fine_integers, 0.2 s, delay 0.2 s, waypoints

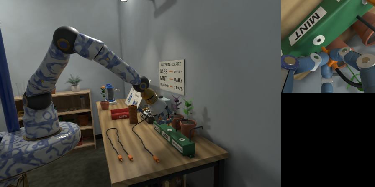R 580 -304 103, 58 -4 -81, 81 8 58, 6, tips 0 -8 142, 12 4 145, -12 4 145. Base. Camera 37 -853 384, 57 81 -17, 81 -58 -5
58026,-30384,10338,17795,19047,5299,594,0,-751,14240,1207,374,14487,-1196,444,14455,0,0,0

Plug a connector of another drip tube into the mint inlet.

58192,-30503,9657,17783,19067,5293,0,0,-121,13899,-1243,-176,13038,1054,-256,13105,24,0,0
